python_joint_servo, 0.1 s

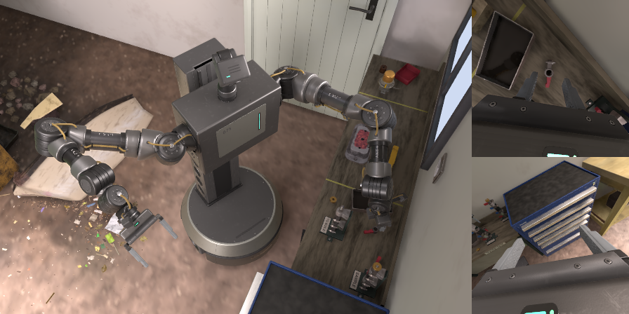R joints 62 129 -51 144 -28 6 -62, 352 -467 334, 83 20 -53, 20 -98 -6, 110. L joints 105 18 -123 76 -72 9 28, 636 268 93, 11 20 -97, 88 -48 0, 49. Torso joints 597. Base. Camera 891 -505 1560, -46 29 -84, 57 82 -4
right.servo_j([1.086, 2.252, -0.884, 2.510, -0.484, 0.098, -1.082])
right.gripper.move(0.110)
left.servo_j([1.837, 0.308, -2.150, 1.323, -1.264, 0.160, 0.489])
left.gripper.move(0.049)
torso.move(0.597)
base.move(0.000, 0.000, 0.000)

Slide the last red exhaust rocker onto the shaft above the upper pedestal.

right.servo_j([1.085, 2.252, -0.881, 2.510, -0.484, 0.099, -1.080])
left.servo_j([1.801, 0.285, -2.171, 1.281, -1.253, 0.159, 0.591])
